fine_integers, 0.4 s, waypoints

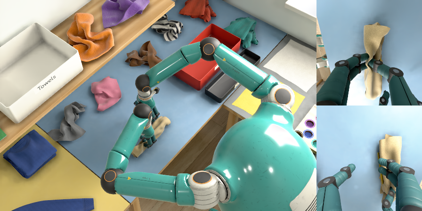R 557 17 61, 0 1 -100, -100 -3 0, 53, tips 0 -42 146, 12 28 147, -12 29 147. L 478 117 43, 1 0 -100, 100 0 1, 0, tips 0 5 144, 12 -8 146, -12 -7 145. Base. Camera -194 726 1614, 39 -41 -82, -76 -65 -4
55741,1710,6112,-22440,21885,158,5326,0,-4170,14589,1152,2842,14677,-1151,2890,14682,47797,11684,4269,22174,22128,139,0,0,538,14355,1152,-808,14578,-1152,-742,14511,0,0,0

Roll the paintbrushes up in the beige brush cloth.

55781,1720,6095,-22429,22069,120,2796,0,-2215,14594,1152,2103,14676,-1152,2148,14679,47776,11647,4304,22063,22264,65,0,0,-311,13949,1151,-117,14244,-1152,-70,14218,0,-3,-3
